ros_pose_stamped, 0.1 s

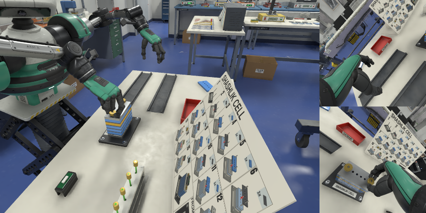R 427 -65 122, 0 -1 -100, 99 13 -1, 17, tips 16 30 124, 24 63 125, 6 63 125, -10 40 59, -21 41 53. L 414 322 183, 1 -1 -100, -98 20 -1, 77, tips 15 -1 124, 24 -93 126, 6 -93 125, -10 -40 66, -21 -39 60. Base. Camera 776 -516 496, -30 78 -54, 93 36 0
right_pose: {position: {x: 0.4274, y: -0.0649, z: 0.1216}, orientation: {x: 0.661, y: 0.750, z: -0.005, w: 0.001}}
right_gripper: {position: 0.0171}
right_thumb: {thumb_x: 0.0160, thumb_y: 0.0305, thumb_z: 0.1240}
right_index: {index_x: 0.0237, index_y: 0.0626, index_z: 0.1248}
right_middle: {middle_x: 0.0061, middle_y: 0.0625, middle_z: 0.1252}
right_ring: {ring_x: -0.0096, ring_y: 0.0399, ring_z: 0.0589}
right_little: {little_x: -0.0213, little_y: 0.0405, little_z: 0.0532}
left_pose: {position: {x: 0.4137, y: 0.3223, z: 0.1831}, orientation: {x: 0.631, y: -0.776, z: 0.006, w: 0.001}}
left_gripper: {position: 0.0768}
left_thumb: {thumb_x: 0.0152, thumb_y: -0.0010, thumb_z: 0.1242}
left_index: {index_x: 0.0238, index_y: -0.0930, index_z: 0.1256}
left_middle: {middle_x: 0.0058, middle_y: -0.0926, middle_z: 0.1253}
left_ring: {ring_x: -0.0098, ring_y: -0.0398, ring_z: 0.0663}
left_little: {little_x: -0.0215, little_y: -0.0393, little_z: 0.0599}
base: {forward: 0.0000, left: 0.0000, turn_left: 0.000}

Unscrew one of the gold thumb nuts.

right_pose: {position: {x: 0.4276, y: -0.0657, z: 0.1221}, orientation: {x: 0.483, y: 0.875, z: -0.001, w: 0.000}}
right_gripper: {position: 0.0026}
right_thumb: {thumb_x: 0.0150, thumb_y: 0.0421, thumb_z: 0.1214}
right_index: {index_x: 0.0229, index_y: 0.0576, index_z: 0.1233}
right_middle: {middle_x: 0.0061, middle_y: 0.0554, middle_z: 0.1232}
right_ring: {ring_x: -0.0096, ring_y: 0.0409, ring_z: 0.0566}
right_little: {little_x: -0.0213, little_y: 0.0416, little_z: 0.0519}
left_pose: {position: {x: 0.4135, y: 0.3226, z: 0.1832}, orientation: {x: 0.631, y: -0.776, z: 0.006, w: 0.000}}
left_gripper: {position: 0.0771}
left_thumb: {thumb_x: 0.0153, thumb_y: -0.0009, thumb_z: 0.1242}
left_middle: {middle_x: 0.0058, middle_y: -0.0924, middle_z: 0.1253}
left_ring: {ring_x: -0.0098, ring_y: -0.0397, ring_z: 0.0663}
left_little: {little_x: -0.0213, little_y: -0.0393, little_z: 0.0599}
base: {forward: -0.0001, left: 0.0000, turn_left: 0.000}
